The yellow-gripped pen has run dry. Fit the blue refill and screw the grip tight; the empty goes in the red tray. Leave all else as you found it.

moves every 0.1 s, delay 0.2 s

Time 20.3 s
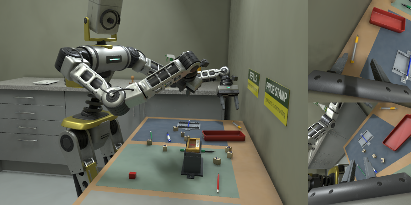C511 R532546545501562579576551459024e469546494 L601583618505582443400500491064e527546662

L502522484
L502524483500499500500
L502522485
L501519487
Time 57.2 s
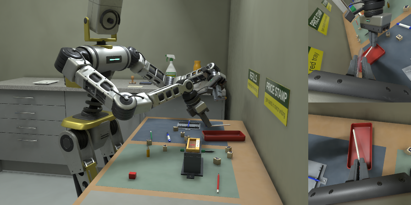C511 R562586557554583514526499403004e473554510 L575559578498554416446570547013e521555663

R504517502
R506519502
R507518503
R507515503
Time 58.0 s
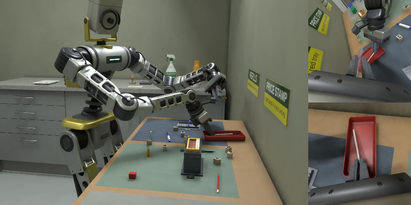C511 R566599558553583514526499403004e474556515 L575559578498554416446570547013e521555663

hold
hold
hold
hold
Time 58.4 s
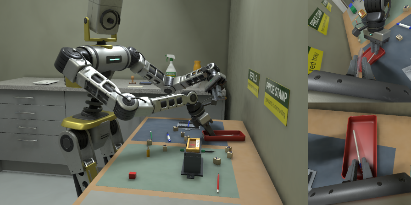C511 R567599559553583515526500403014e474556516 L575559578498554416446570547013e521555663

R500495499
R500490500
R499482501
R498476503500498500540
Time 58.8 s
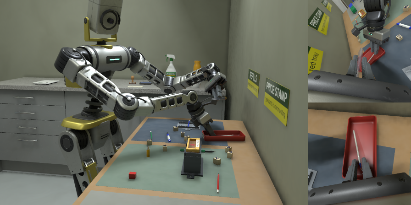C511 R567597558553583515526500403014e474555515 L575559578498554416446570547013e521555663

R497476506500495500540
R495480510500491500529
R492488514500487500500
R490494517500484499500
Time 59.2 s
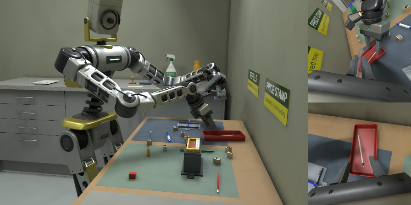C511 R565588561552583519533500406055e476552513 L575559578498554416446570547013e521555663

R488498519500483499500
R488499520500483500500
R488499520500482500500
R488498520500482500500
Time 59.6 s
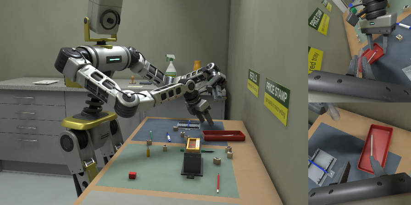C511 R560586569547583531555500416055e475552512 L575559578498554416446570547013e521555663

R488498520501482500500e500502504
R488498520501482500500
R487499519500483500500
R487499519500483500500
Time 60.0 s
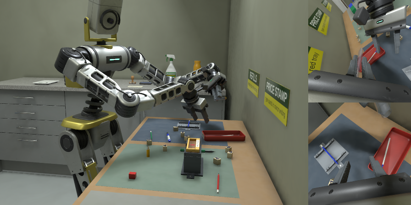C511 R555585577537582543575500434055e476552514 L575559578498554416446570547013e521556663

R487499519501482500500
R487499519501482500500
R487498518500483500500
R487498518500483500500
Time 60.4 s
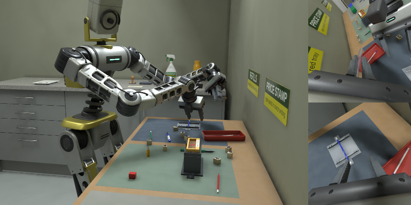C511 R549585585525582551590500456055e477551516 L575559578498554416446570547013e521556663

R489499517500484500500
R490499514500487500500
R493499510500491500500
R496499506500494500500
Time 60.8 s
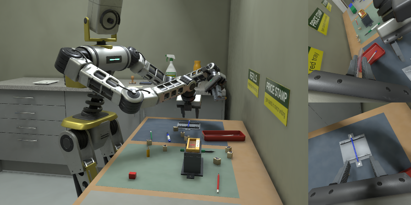C511 R544584592513582556598500478055e479550520 L575559578498554416446570547013e521556663

R498500503
hold
hold
hold
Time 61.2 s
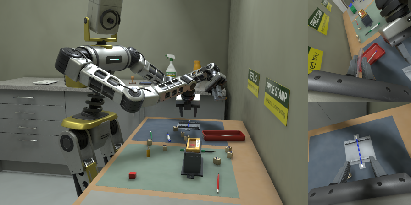C511 R543584594510582556599500484055e480549521 L575559578498554416446570547013e521556663

R501503502500500500465
R501507505
R502513509
R502518512
R503520514
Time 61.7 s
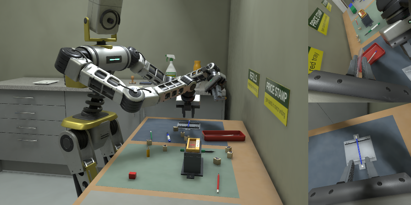C511 R543586595510582556599500484020e480550523 L575559578498554416446570547013e521556663

R503520514
R502518513
R502514510
R501509506
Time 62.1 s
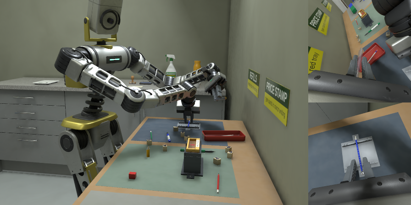C511 R544595601509582556599500484020e480552530 L575559578498554416446570547013e521556663

R500505503
R501502501
hold
R500500500
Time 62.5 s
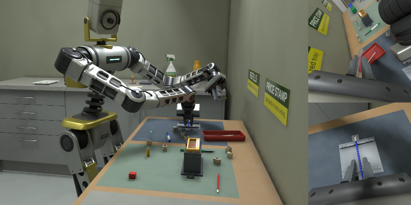C511 R544598604509582556599500484020e480552532 L575559578498554416446570547013e521556663

R500500500500500500480
hold
hold
hold
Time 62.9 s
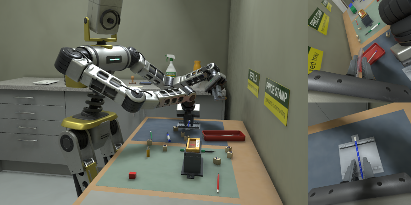C511 R544598604509582556599500484005e480552532 L575559578498554416446570547013e521556663

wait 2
R500496500
R500492499
R500485497500501500500
R498479494500502500500 L499500500
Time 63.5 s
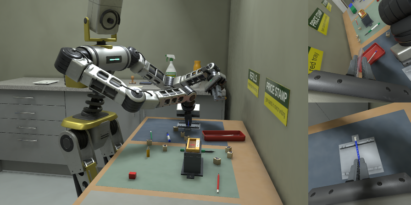C511 R544597604510582556599500484004e480551531 L575559578498554416446570547013e521556663

R495476486500504501500e497500482 L495503499
R493477476500508502500 L490507498
R490480465500511503500 L480513496
R488482457499514503500 L471519494
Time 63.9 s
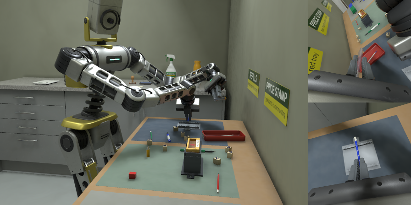C511 R543588599512582556598500479004e479551523 L573560578498554416446570547013e520556664

R487484453499515503500 L467522494e480515510
R487485452500515503500 L469520494
R487485452500515503500 L476515495
R487485452499515503500 L485510497500501500500
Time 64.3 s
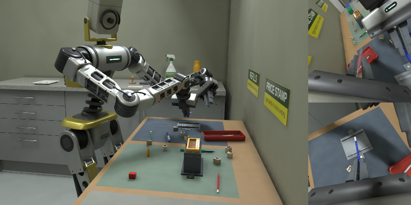C511 R538580580520583551591503459004e472552506 L561568575498554416446570546013e511562668

R487485453499515503500e478500471 L493505499
R488485455500515503500
R493488465500513503500
R498491477500510502500
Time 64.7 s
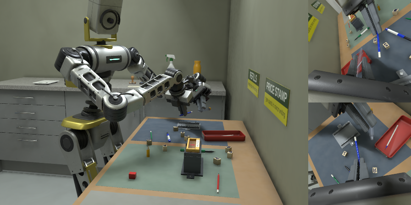C511 R533574560528585545579506439004e463552492 L556572574497554416447570547013e509563670

R504495491500506501500
R509498501
R509500505500501500500
R506501505
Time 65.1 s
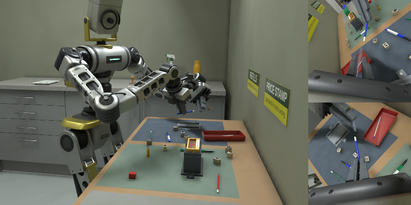C511 R533570551532585542570509429004e462551490 L556572574497554416447570547013e509563670

R503500503
hold
R500500500
hold
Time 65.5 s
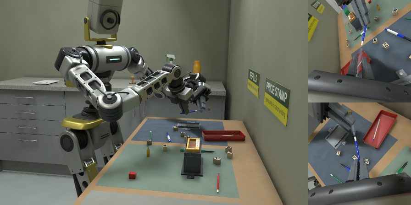C511 R536570553532585541570508429004e464550491 L556572574497554416447570547013e509563670

hold
R501500502499500501500
R502501503
R503501504
R504501504
